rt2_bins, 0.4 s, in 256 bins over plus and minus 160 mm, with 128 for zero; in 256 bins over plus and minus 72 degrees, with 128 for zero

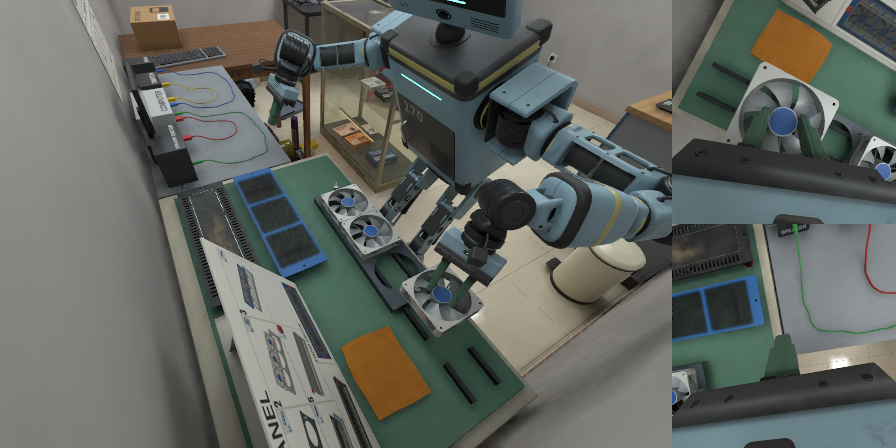R 516 -231 1010, 42 1 -91, 3 -100 0, 0. L 429 465 980, 41 12 -90, 27 -96 -1, 39. Base. Camera 788 614 1515, -36 -56 -75, -87 48 5

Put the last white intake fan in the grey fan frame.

0 128 128 128 128 128 128 254 127 53 124 128 129 126 255 128 128 128
